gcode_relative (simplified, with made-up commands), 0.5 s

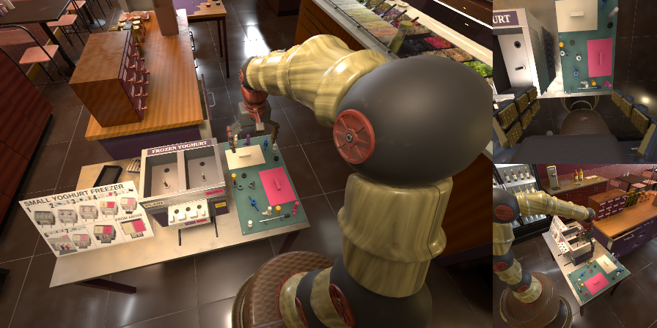R 531 48 423, 0 0 -100, 0 -100 0, 132. Base. Camera 50 175 1005, 57 -12 -81, -21 -98 0

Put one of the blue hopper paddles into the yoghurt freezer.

G91 G1 X-2.3 Y0.4 Z1.0
M100 (base) 25.3 -17.7 0.7
